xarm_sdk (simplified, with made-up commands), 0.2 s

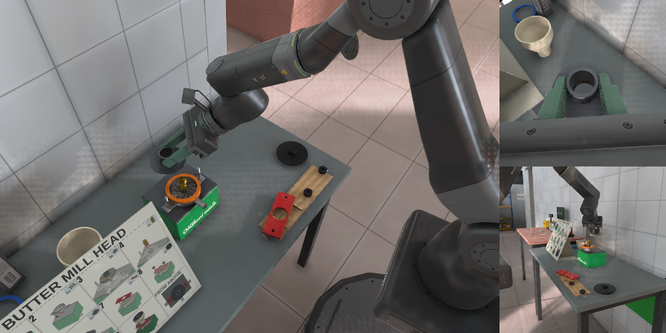R 704 83 211, 58 53 -61, 68 -74 0, 37. Base. Camera 284 481 868, 29 -55 -78, -87 -50 3
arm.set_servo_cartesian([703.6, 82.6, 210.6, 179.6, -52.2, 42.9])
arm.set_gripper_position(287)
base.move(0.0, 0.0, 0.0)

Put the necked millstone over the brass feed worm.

arm.set_servo_cartesian([669.3, 88.7, 207.8, 180.1, -52.1, 39.5])
arm.set_gripper_position(211)
base.move(0.2, 0.2, 0.0)
